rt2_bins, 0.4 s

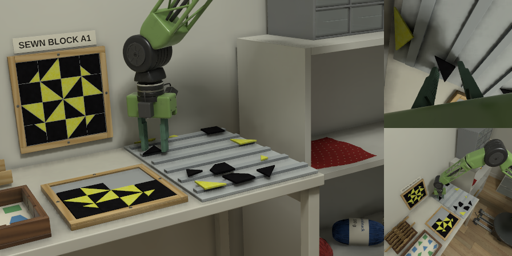R 1002 -46 18, 0 0 -100, -99 -16 0, 42. Base. Camera 241 1071 442, 49 -83 -27, -87 -49 -5

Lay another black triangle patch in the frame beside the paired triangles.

0 128 128 128 128 128 128 184 128 128 128
